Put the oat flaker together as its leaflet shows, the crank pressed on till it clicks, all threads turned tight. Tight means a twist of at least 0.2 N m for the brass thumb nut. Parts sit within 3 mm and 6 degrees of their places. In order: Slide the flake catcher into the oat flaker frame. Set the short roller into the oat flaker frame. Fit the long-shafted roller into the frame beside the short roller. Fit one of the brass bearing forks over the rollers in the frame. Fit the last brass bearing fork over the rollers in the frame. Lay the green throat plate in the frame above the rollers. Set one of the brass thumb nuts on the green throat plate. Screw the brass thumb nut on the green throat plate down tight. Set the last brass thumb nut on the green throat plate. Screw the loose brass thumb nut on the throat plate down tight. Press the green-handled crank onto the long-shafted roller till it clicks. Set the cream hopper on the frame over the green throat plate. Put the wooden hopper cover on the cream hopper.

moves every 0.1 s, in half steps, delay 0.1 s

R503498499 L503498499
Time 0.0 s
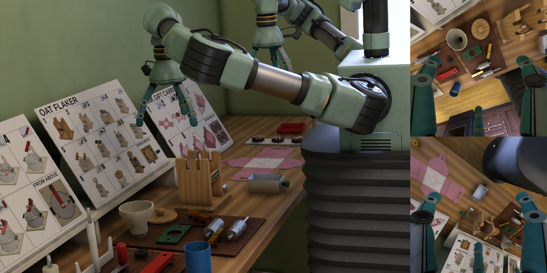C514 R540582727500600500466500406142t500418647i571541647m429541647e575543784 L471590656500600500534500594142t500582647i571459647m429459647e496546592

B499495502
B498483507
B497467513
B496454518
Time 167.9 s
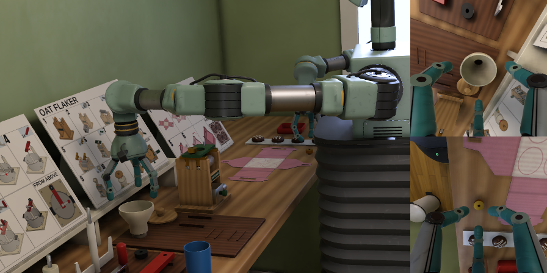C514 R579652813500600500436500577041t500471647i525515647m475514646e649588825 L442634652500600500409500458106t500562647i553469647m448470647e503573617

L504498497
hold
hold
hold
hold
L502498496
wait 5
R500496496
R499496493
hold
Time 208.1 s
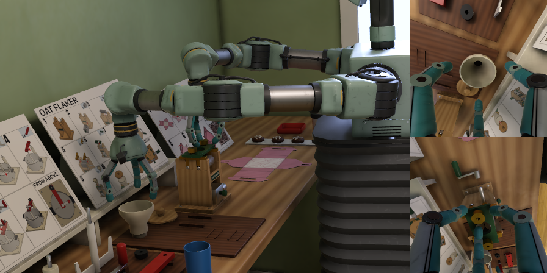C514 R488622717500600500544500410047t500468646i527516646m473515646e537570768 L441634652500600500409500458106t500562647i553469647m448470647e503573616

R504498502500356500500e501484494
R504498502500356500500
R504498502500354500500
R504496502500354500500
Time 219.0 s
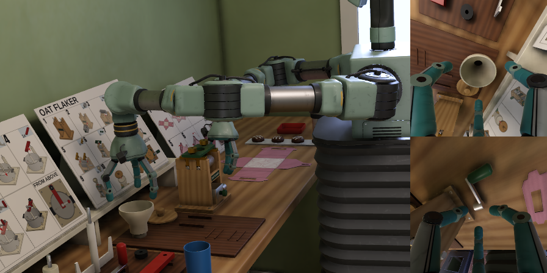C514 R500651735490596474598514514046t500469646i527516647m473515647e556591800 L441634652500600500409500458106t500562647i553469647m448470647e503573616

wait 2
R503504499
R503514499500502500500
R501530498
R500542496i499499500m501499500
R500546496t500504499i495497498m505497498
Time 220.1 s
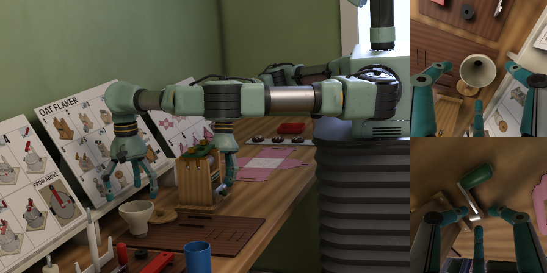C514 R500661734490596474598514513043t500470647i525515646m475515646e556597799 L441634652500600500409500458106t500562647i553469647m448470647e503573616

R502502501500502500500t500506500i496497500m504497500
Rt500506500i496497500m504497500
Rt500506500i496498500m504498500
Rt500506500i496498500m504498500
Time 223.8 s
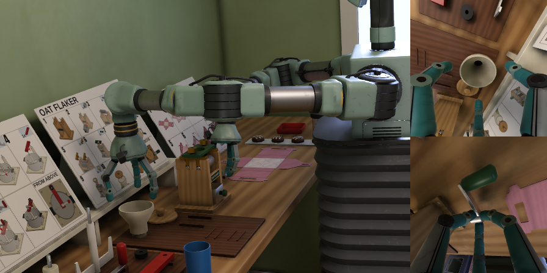C514 R503656746490596474598514512012t500487646i510506646m486510646e563593807 L442634652500600500409500458106t500562647i553469647m448470647e503573616

R511524532t499525484
R505516512
hold
hold
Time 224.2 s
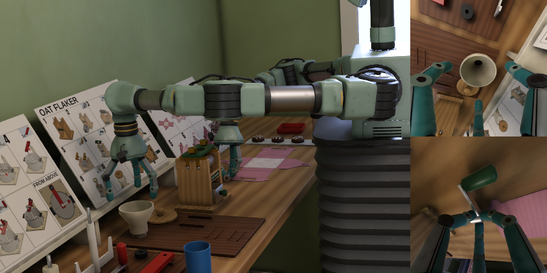C514 R505661754490596474598514512011t500487646i510506646m486510646e568595810 L441634652500600500409500458106t500562647i553469647m448470647e503573616

hold
hold
R503502499
R503506499
R503510499t499524485i473481476m530481476
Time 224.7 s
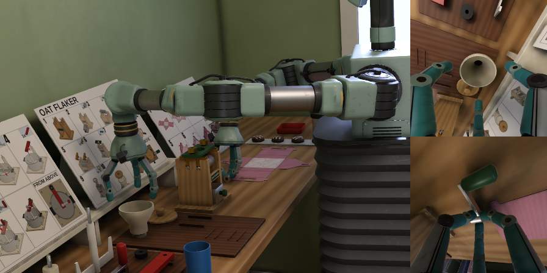C514 R505661754490596474598514512011t500487646i510506646m486510646e568596810 L442634652500600500409500458106t500562647i553469647m448470647e503573616

R503508499
hold
R503496499
hold
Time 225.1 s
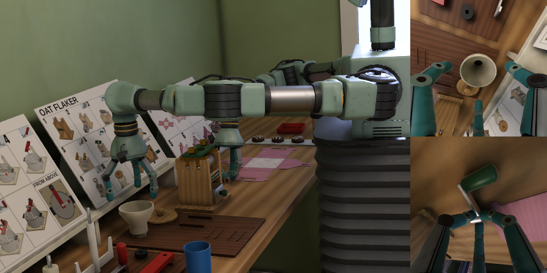C514 R505662754490596474598514512011t500487646i510506646m486510646e568596810 L442634652500600500409500458106t500562647i553469647m448470647e503573616

hold
hold
hold
Rt499524485m529480476
R503498499t499518490i480486485m522485485
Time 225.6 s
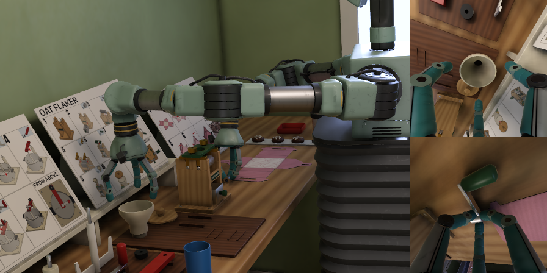C514 R505662754490596474598514512011t500487646i510506646m486510646e568596810 L441634652500600500409500458106t500562647i553469647m448470647e503573616

Rt500505498i494496497m507495497
R502498501t500499500i501500500m499501500
Rt500498500i502501500m498502500
Rt500497500i503501500m497502500
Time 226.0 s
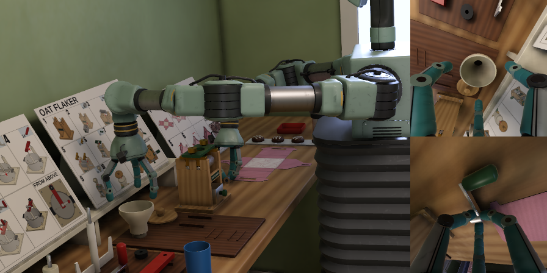C514 R505662754490596474598514512015t500485647i511506646m485510646e568596810 L442634652500600500409500458106t500562647i553469647m448470647e503573616

Rt500496500i504502500m496502500
Rt500489499i510506500m492504500
Rm494502500
Rt500494500i507504500m497501500
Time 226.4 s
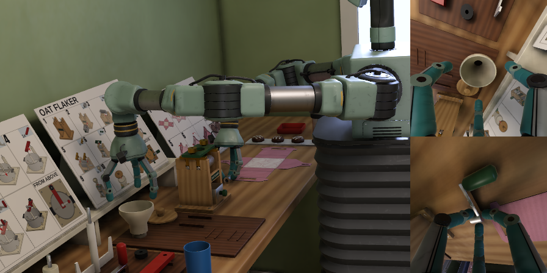C514 R505662754490596474598514512024t500480647i515509646m481512646e568596810 L441634652500600500409500458106t500562647i553469647m448470647e503573616

hold
R503494499
R504486502
R505476504500498500500
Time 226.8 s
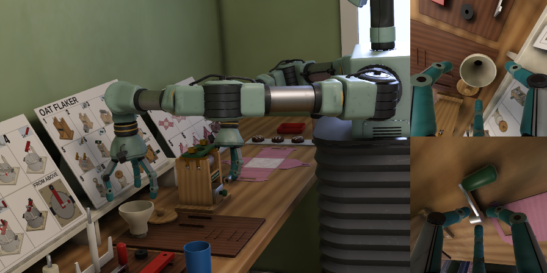C514 R505662754490596475598514512036t500474646i522513646m477513646e568596810 L442634652500600500409500458106t500562647i553469647m448470647e503573616

R505464507502494501500t500499500i502501500m499500500
R505462507503480504500t500495500i505503500m496502500
R505466507506464510500
R505476503509444513500
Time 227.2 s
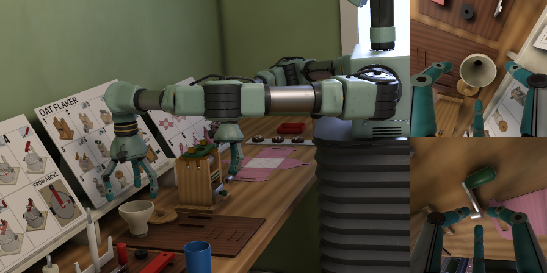C514 R505657755490596475597515518041t500471647i524514646m476514646e569592811 L442634652500600500409500458106t500562647i553469647m448470647e503573616

R503482499512428517500
R502488496511418519500
R500490496511414519500
R502492496511412519500
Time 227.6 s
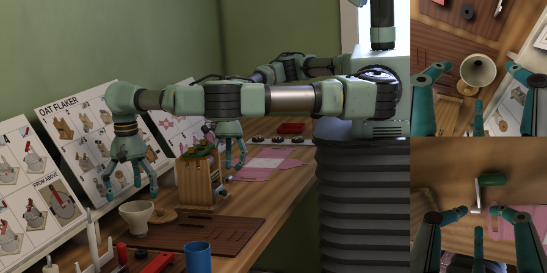C514 R506654755491597477581521555046t500469647i527515646m474515646e568588811 L442634652500600500409500458106t500562647i553469647m448470647e503573616

R500490496513412520500
R502492496513412520500
R501492494512412517500
R501492494512412517500
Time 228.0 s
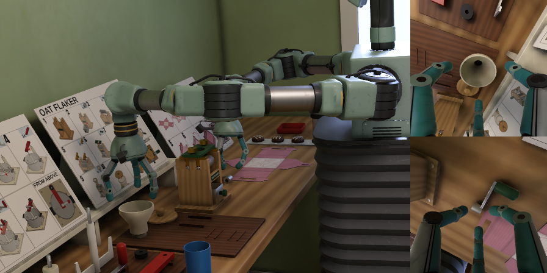C514 R505654755491597479547523585046t500469647i527515646m473515646e566586810 L441634652500600500409500458106t500562647i553469647m448470647e503573616

R501492494512412517500
R500492496512412517500
R502494496511412514500
R502494496511414514500
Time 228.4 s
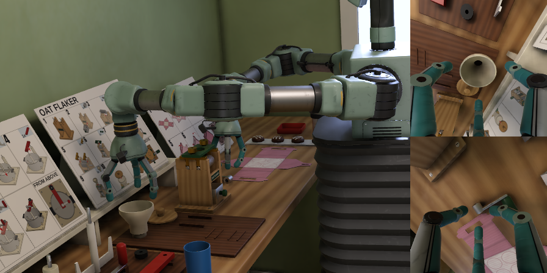C514 R505653754492598482491518598046t500469647i527515646m473515646e564582808 L441634652500600500409500458106t500562647i553469647m448470647e503573616

R502494496509416513500
R502496496508430511500
R501496498507446508500
R501498498505468504500
